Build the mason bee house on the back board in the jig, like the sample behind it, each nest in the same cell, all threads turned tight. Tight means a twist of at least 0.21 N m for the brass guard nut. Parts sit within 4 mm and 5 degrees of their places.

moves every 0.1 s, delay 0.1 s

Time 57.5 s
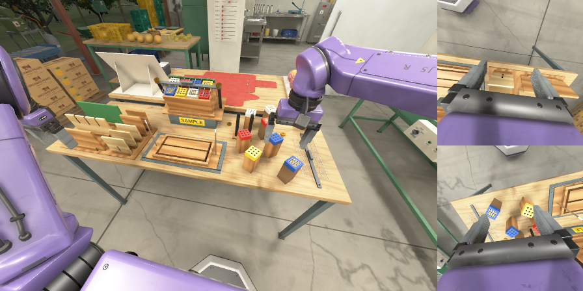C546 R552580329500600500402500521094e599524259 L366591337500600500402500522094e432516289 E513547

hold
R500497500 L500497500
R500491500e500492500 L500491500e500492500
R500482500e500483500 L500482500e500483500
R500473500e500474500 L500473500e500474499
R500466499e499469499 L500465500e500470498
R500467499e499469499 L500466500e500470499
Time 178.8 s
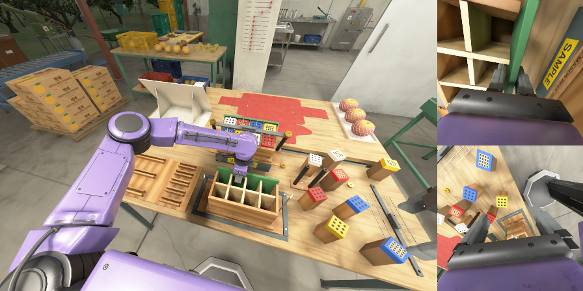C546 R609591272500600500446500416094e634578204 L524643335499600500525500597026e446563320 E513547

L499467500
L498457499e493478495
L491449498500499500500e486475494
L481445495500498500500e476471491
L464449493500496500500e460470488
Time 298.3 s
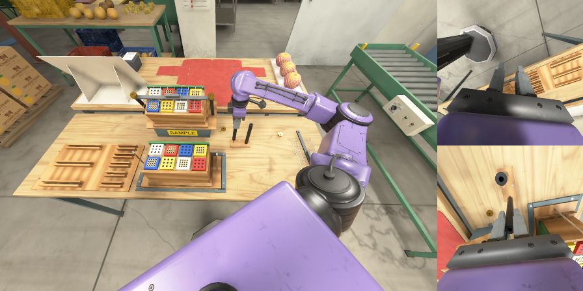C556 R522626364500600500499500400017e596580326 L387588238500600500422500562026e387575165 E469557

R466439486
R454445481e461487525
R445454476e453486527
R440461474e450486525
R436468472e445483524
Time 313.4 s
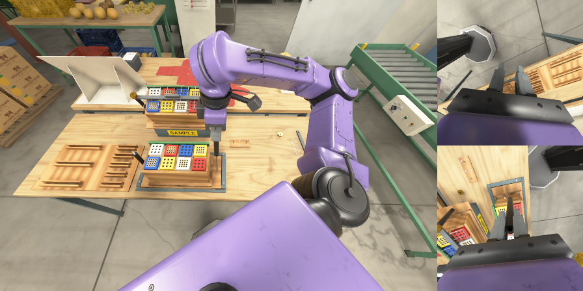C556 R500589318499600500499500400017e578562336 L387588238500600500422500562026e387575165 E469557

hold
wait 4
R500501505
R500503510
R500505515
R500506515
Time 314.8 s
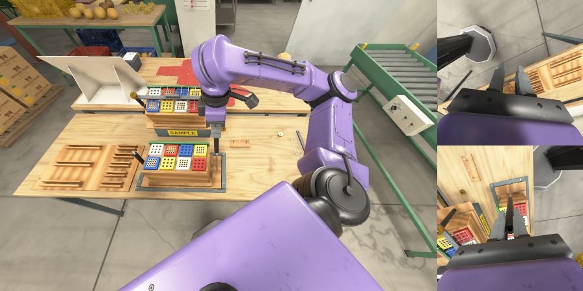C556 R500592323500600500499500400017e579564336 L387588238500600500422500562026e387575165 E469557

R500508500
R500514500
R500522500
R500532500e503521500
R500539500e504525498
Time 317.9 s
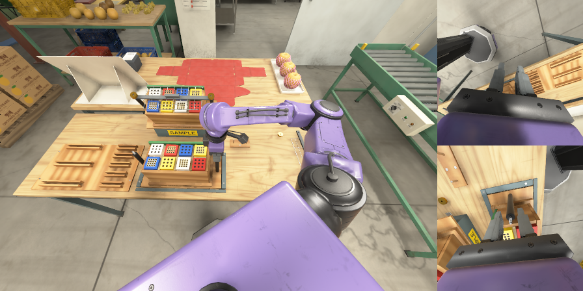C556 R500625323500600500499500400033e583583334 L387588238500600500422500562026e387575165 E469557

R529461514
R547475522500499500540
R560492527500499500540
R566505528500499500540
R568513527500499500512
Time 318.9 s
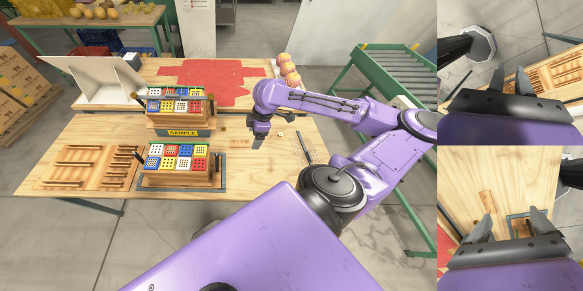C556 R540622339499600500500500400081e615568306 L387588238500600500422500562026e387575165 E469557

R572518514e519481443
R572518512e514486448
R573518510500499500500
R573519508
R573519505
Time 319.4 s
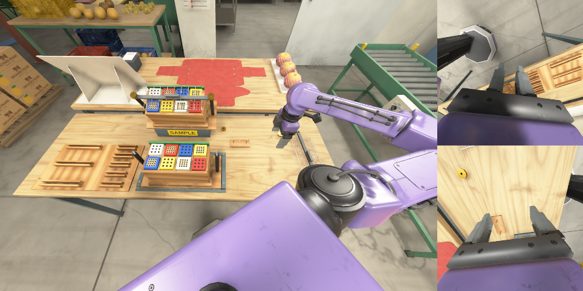C556 R568629345499600500501500400081e623561284 L387588238500600500422500562026e387575165 E469557

R573519503501499499500
R573518500
R573519498
R572521496500499500500
R569526495
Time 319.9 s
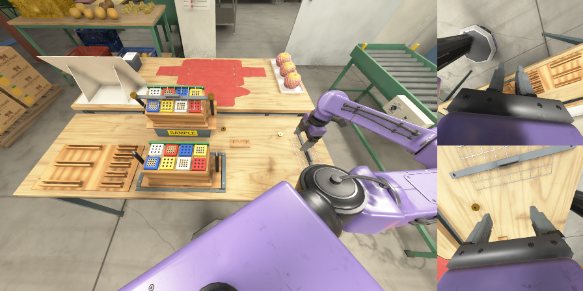C556 R597636346500600500502500400081e625561270 L387588238500600500422500562026e387575165 E469557

R563533494
R550536494500499499500
R534535495
R518527497
R507516499
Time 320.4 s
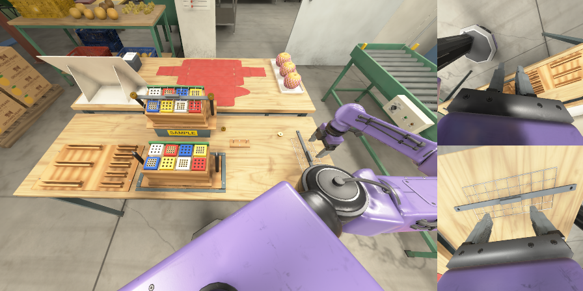C556 R618649344500600500503500400081e625565265 L387588238500600500422500562026e387575165 E469557

R502507500
hold
hold
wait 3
R500508500
R500516499
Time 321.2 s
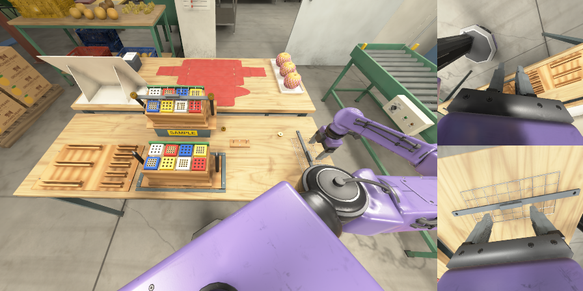C556 R619651344500600500503500400081e625566266 L387588238500600500422500562026e387575165 E469557

R501527499
R501532499
R501533499
R500529500
R500519500
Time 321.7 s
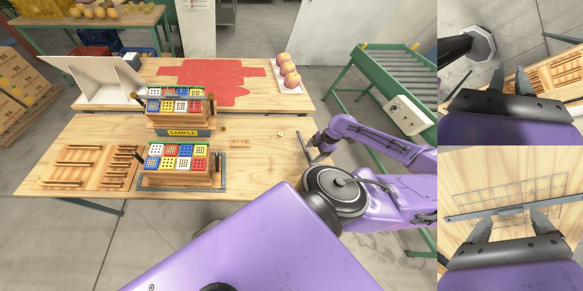C556 R619662343500600500503500400081e626568270 L387588238500600500422500562026e387575165 E469557

R500510500
hold
hold
hold
R500500500500500500474
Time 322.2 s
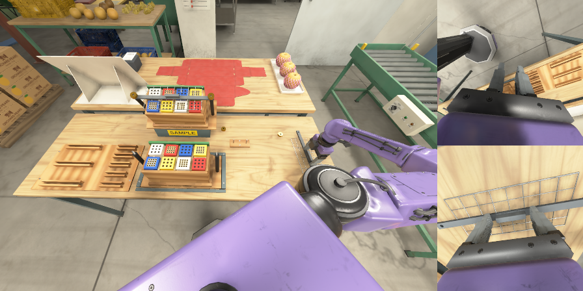C556 R619665343500600500503500400081e626569271 L387588238500600500422500562026e387575165 E469557

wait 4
R500500500500500500494
hold
hold
R500491499
R499481499
R497464500500501500500
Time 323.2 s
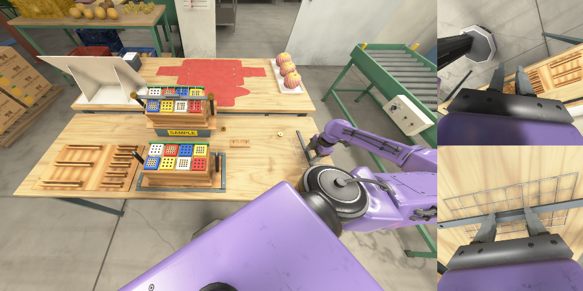C556 R619665343500600500503500400060e626568270 L387588238500600500422500562026e387575165 E469557

R493450500500502500500
R484439500500504500500e498485483
R474435499500507500500
R462437499500511500500
R451443498500514500500
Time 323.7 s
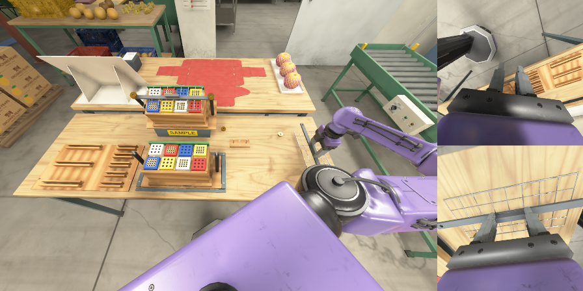C556 R615647343500600500499500400060e625564265 L387588238500600500422500562026e387575165 E469557

R442451498499516500500
R435459497499518500500
R431466496499520500500
R427472496500521501500
R425476495500521501500
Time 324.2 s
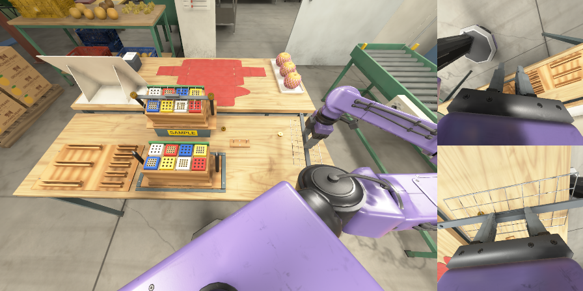C556 R591627342501600500475500403060e624554268 L387588238500600500422500562026e387574165 E469557

R424479494500521501500
R424481494499521500500
R424482493499522500500
R424482493499522501500e492514558
R424482492499522501500e489530565
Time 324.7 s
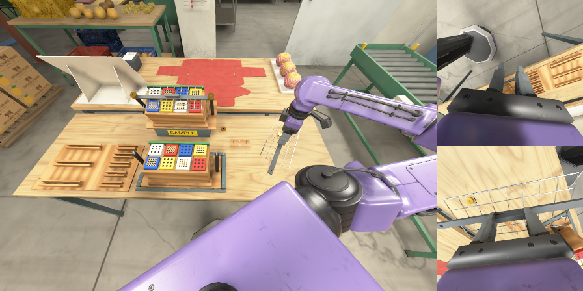C556 R562619340502600500449501414060e621553285 L387588238500600500422500562026e387575165 E469557

R424482492500521501500e482545573
R425482491500521500500e472552579
R425481491500521500500e458552580
R425481491500522500500e446542577 Le499499499
R424481490500522500500e437531572
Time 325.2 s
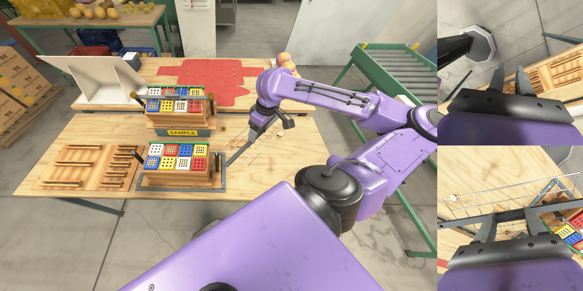C556 R536613337501600499429500430060e614567308 L387588238500600500422500562026e387575165 E469557

R424481489500522500500
R425481488500521500500
R425481487500521500500
R426481487500522500500e425488538
R426481487500522500500e424485529
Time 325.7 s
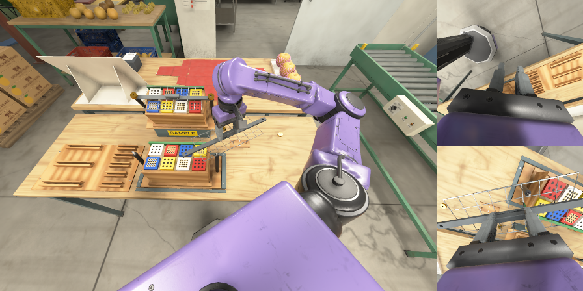C556 R507606333501600499412500453060e587575333 L387589238500600500422500562026e387575165 E469557

R426481486500522501500e425482521
R426482486500522501500e427481514
R425487485500522501500
R427495485500522501500e432478501
R435510486500518501500
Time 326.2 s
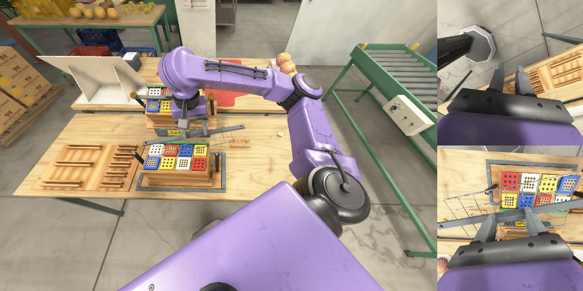C556 R479599327501600499402501481060e558567341 L387588238500600500422500562026e387575165 E469557

R448525489500514502500
R466532493500509502500
R483533497499506502500
R494528500499504501500e498519501
R499523500e502518501
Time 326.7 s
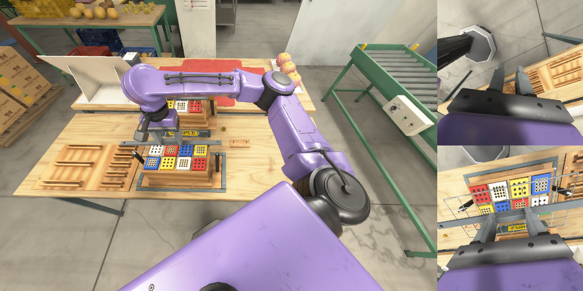C556 R460606323500600499400500499060e541566340 L387588238500600500422500562026e387575165 E469557

R500515500
hold
hold
hold
hold
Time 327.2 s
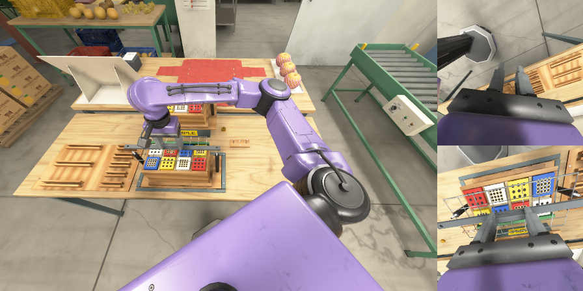C556 R459613323500600498400500501060e540571340 L387588238500600500422500562026e387575165 E469557

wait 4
R500503500502500500500
R500506500504500500500
R500509499
R500509499
R501509499
R501508500
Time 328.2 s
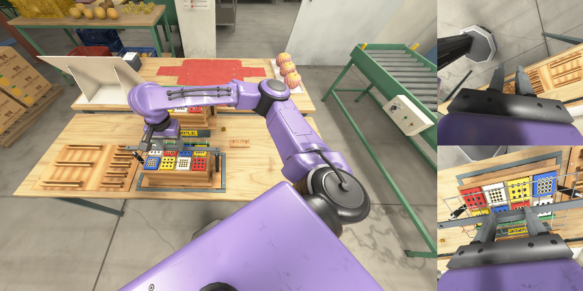C556 R459615323500600501400500501060e540572340 L387588238500600500422500562026e387575165 E469557

R501508500
R500507500
R500507499
R500507500
R500510500e501509500
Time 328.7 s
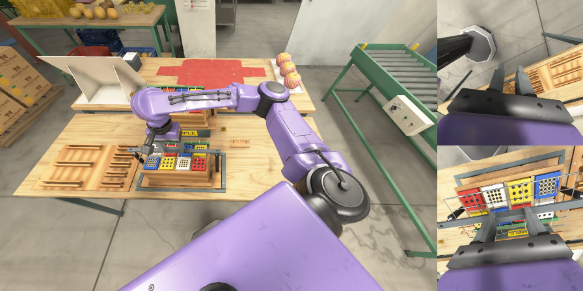C556 R459618323500600502400500501060e540574340 L387588238500600500422500562026e387575165 E469557

R500512500e502511500
R500514500e500514499
R500514500e500512499
Re501506500
R500506499501500500500
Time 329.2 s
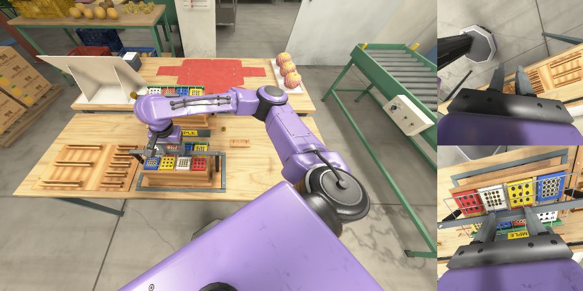C556 R459623323500600501400500501060e541577340 L387588238500600500422500562026e387575165 E469557

hold
hold
R500500500
hold
R501500500500500500512
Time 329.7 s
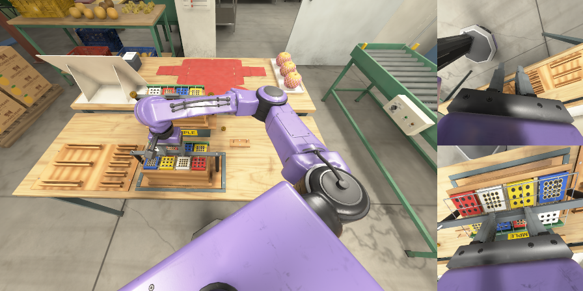C556 R459623323500600502400500501060e540577340 L387587238500600500422500562026e387574165 E469557

hold
hold
hold
R500495500
R500486500
R503475502500496500500e503487501
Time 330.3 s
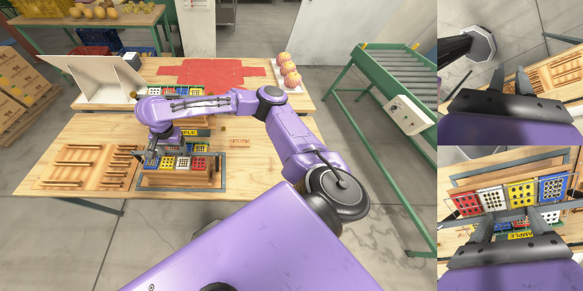C556 R459622323500600502400500501072e541576340 L387587238500600500422500562026e387574165 E469557

R508466505502490500500e508483502
R518465510503484501500e517486503
R528471516504479501500e528492503
R536480521504476501475e536500502
R540488524505474500500e541507501
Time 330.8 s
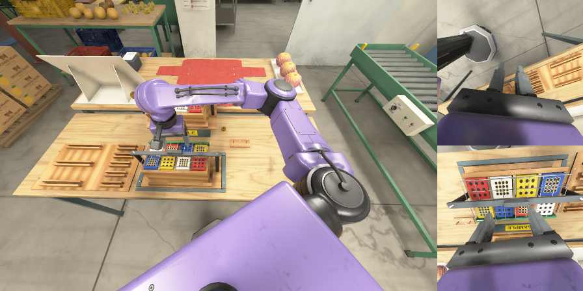C556 R465612326498600505401499485071e545572341 L387588238500600500422500562026e387575165 E469557

R542494525505473501500e546511499
R542497526505474501500e547514496
R542499526504474502500e548517493
R542500525504474502500
R543501525504474502500
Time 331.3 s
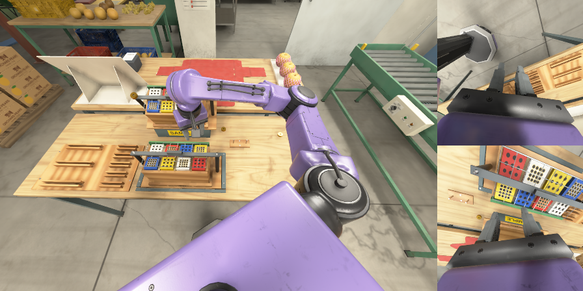C556 R480610336493599510413499451047e562577341 L387589238500600500422500562026e387575165 E469557

R543500525505474502500
R542500525504474503500e549511481
R542500524504474503500e550505478
R541501525503474503500e550496476
R541503526504473503500e550487473
